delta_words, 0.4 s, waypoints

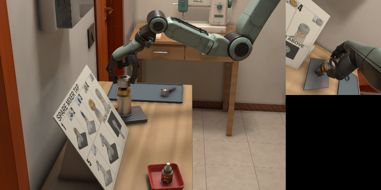R -72 620 1551, 0 100 0, -98 0 18, 47, tips 19 24 149, 31 89 150, 8 90 150, -13 52 68. Base. Camera 790, 0 41 91, 100 0 0

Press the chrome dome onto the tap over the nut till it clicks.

R down 25 tipaway 0 close 15t503536490i498482496m500482495r500500500 B500500500
